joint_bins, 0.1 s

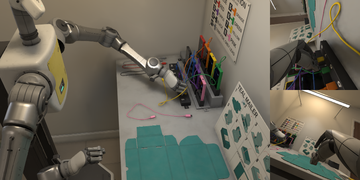R joints -15 68 -69 120 -111 -75 145, 278 -237 98, 84 31 -44, 47 -2 88, 9, tips 17 33 122, 18 68 124, 7 47 81, -11 44 71. L joints 40 50 -66 83 -45 -4 43, 737 179 67, 86 5 -51, -9 99 -6, 0, tips 18 -42 122, 19 -60 124, 7 -46 80, -11 -43 72. Torso joints 805. Base. Camera 398 -912 1025, 3 76 -65, 100 -8 -4

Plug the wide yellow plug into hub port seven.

128 128 128 128 128 128 128 22 128 128 128 128 128 128 128 128 128 128 128 128 127 127 129 127 127 129 127 0 128 128 128 128 128 128 128 128 128 128 128 128 128 128 128 128
